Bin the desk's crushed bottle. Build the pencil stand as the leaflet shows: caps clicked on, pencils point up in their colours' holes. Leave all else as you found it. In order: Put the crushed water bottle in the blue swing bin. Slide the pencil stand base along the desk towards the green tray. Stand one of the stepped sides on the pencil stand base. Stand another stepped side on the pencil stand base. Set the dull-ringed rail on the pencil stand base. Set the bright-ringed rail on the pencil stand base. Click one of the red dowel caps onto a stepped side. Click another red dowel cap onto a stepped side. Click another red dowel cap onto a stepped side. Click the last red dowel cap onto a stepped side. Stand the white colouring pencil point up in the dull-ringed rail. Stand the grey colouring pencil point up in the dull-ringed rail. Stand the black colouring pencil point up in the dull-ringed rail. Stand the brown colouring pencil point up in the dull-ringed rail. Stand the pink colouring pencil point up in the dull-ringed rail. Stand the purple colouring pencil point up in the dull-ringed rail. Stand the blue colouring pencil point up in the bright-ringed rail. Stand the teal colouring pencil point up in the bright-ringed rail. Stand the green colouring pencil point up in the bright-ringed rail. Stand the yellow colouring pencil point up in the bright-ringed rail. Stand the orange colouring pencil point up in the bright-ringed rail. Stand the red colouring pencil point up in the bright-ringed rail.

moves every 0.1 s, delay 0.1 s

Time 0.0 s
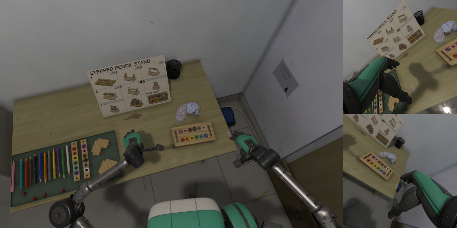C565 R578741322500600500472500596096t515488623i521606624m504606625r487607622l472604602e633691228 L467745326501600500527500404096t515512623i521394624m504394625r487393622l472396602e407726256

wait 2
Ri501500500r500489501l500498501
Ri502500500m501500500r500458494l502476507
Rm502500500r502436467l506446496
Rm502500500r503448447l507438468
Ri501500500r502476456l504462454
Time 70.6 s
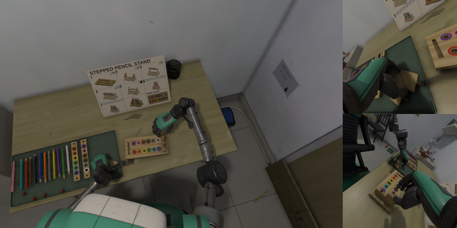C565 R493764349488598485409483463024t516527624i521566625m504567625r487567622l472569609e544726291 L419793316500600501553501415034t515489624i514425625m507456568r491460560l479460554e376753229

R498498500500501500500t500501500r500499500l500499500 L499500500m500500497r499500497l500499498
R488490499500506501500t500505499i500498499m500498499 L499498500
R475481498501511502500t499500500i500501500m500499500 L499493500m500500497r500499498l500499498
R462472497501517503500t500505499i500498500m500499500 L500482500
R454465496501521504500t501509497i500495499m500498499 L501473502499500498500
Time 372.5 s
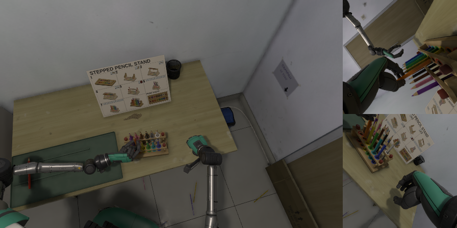C565 R531760327509599507450499587024t515527624i521566625m504566626r487567622l472569610e533721222 L461751333546508588411499546006t516464625i524443626m507444626r490457556l478458551e340713287

L499508499502500501500
L500510499502500501500
L500509500
L500505500
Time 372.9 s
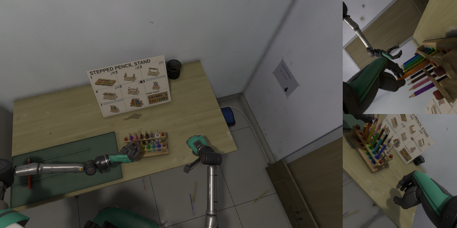C565 R531760327509599507450499587024t515527624i521566625m504566626r487567622l472569610e533721222 L461755333546507589411497546006t516464625i524443626m507444626r490457556l478458551e340715287

L500502500t501491497i500504499
hold
hold
hold
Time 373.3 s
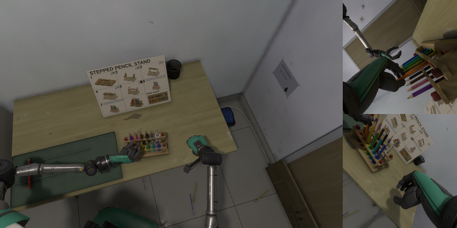C565 R531760327509599507450499587024t515527624i521566625m504566626r487567622l472569610e533721222 L461755333546507589411497546006t516464624i525443626m507443626r490457556l478458551e341715286

L499512500
L499523500499500499500
L500525500
L500519500
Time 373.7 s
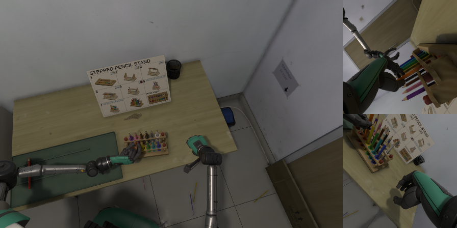C565 R531760327509599507450499587024t515527624i521566625m504566626r487567622l472569610e533721222 L461762333546507588411498546006t516464624i525443626m507443626r490457556l478458551e343719286

L500514499
L500510499
L500506500
L499503500
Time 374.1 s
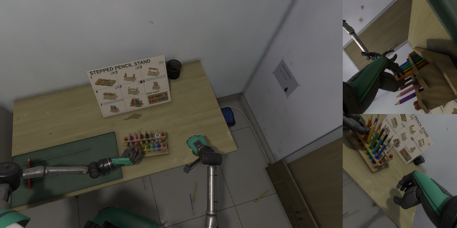C565 R531760327509599507450499587024t515527624i521566625m504566626r487567622l472569610e533721222 L461767333546507588411498546006t516464624i525443626m507443626r490457556l478458551e344721285

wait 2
L500500500
hold
Lt500493498i499504499m499504498
Lt500498499i500501499m500501499
Lt500501500i500499500m500499500
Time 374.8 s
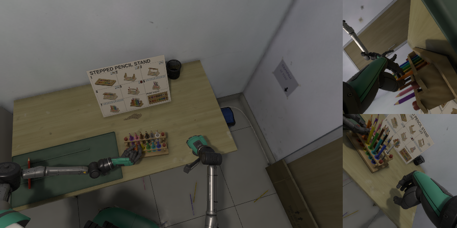C565 R531760327509599507450499587024t515527624i521566625m504566626r487567622l472569610e533721222 L461767333546507588411498546006t516464624i524443626m506443626r490457556l478458551e344721285

L500500499t500501500i500498500m500499500
Lt500502500i500498500m500498500
Lt500502500i500497500m500497500
L500500500t500504500i500496500m500496500
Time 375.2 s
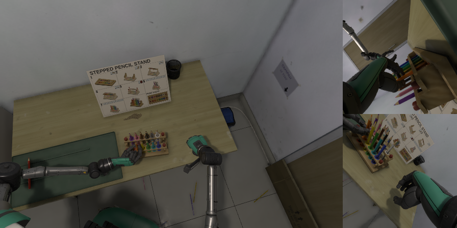C565 R531760327509599507450499587024t515527624i521566625m504566626r487567622l472569610e533721222 L461768333546507588411498546010t516466625i525441626m507441626r490457556l478458551e344721285

Lt500502500r500501502l500501501
Li499499500r500502506l501502505
Ll500501504
Lr500501503
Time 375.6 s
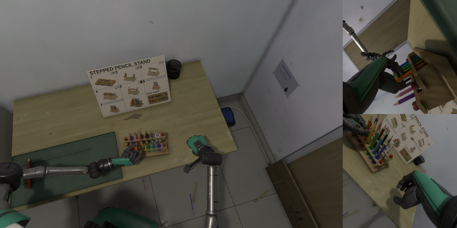C565 R531760327509599507450499587024t515527624i521566625m504566626r487567622l472569610e533721222 L461768333546507588411498546016t516468624i524437626m507438626r490459560l478460554e344721285

Lr500500502l500500502
L499499498t499500500r500500502
L496495492
L492489485r500500502l501500502e488493497
